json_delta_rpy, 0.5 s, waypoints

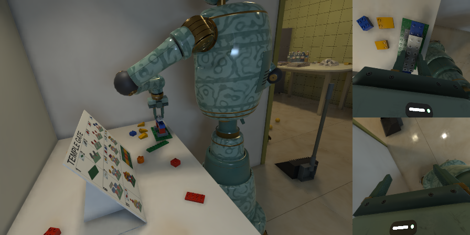R 26 -335 732, -34 -30 -89, -62 78 -3, 110. L 369 136 870, 14 -10 -98, -63 -78 -1, 31. Base. Camera -290 874 1240, 55 -75 -37, -83 -56 -8

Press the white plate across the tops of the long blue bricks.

{"right": {"position": {"x": -0.3, "y": 0.2, "z": -0.6}}, "left": {"position": {"x": -1.1, "y": 1.7, "z": -16.0}, "rotation": {"roll": -0.1, "pitch": 0.1, "yaw": 0.5}, "grip": 0.19}}
